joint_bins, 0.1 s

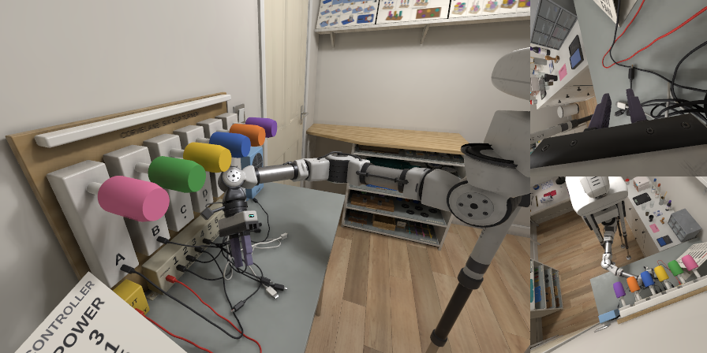R joints 31 83 -84 79 124 -86 -27, 742 208 930, -41 54 -73, 84 -9 -54, 28. Torso joints 629. Base. Camera 503 604 1391, 36 -83 -43, -92 -39 -2

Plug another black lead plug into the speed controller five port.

125 127 128 128 122 120 111 65 130 128 128 128
